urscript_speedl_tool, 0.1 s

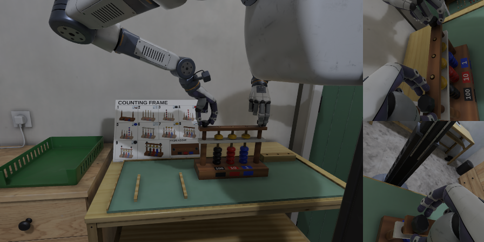R 320 186 752, 0 100 0, -24 0 -97, 38, tips 15 20 124, 24 73 126, 6 73 125, -10 41 66, -21 39 59. L 95 185 722, 0 100 -1, -82 -1 -58, 38, tips 15 -20 124, 24 -74 126, 6 -73 125, -10 -40 66, -21 -39 59. Base. Camera 411, 0 25 97, 100 -2 0

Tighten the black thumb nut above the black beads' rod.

speedl(in_tool([-0.005, 0.002, -0.002, -0.06, -0.01, -1.48]), a=5) # right
rq_move(155) # right
set_thumb([0.000, 0.000, 0.000]) # right
set_index([0.000, 0.000, 0.000]) # right
set_middle([0.000, 0.000, 0.000]) # right
set_ring([0.000, 0.000, 0.000]) # right
set_little([0.000, 0.000, 0.000]) # right
speedl(in_tool([-0.011, -0.004, -0.002, 0.06, -0.02, -1.45]), a=5) # left
rq_move(154) # left
set_thumb([0.000, 0.000, 0.000]) # left
set_index([0.000, 0.000, 0.000]) # left
set_middle([0.000, 0.000, 0.000]) # left
set_ring([0.000, 0.000, 0.000]) # left
set_little([0.000, 0.000, 0.000]) # left
set_base([0.000, 0.000, 0.00])
